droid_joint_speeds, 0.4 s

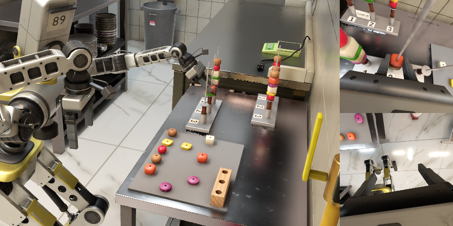R joints 7 129 27 114 -40 99 -144, 277 -293 276, 0 0 -100, 0 -100 0, 110. L joints 62 64 -42 87 -108 64 6, 596 407 135, 72 -12 -68, -16 -99 0, 32. Torso joints 236. Base. Camera 603 -1157 812, -10 88 -46, 99 14 5

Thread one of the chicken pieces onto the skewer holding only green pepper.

[0.02, -0.02, -0.01, 0.01, -0.01, 0.01, 0.00, 0.00, 0.07, -0.01, 0.01, 0.02, 0.01, 0.10, 0.01, 0.56, 0.001, 0.000, 0.000, 0.000]
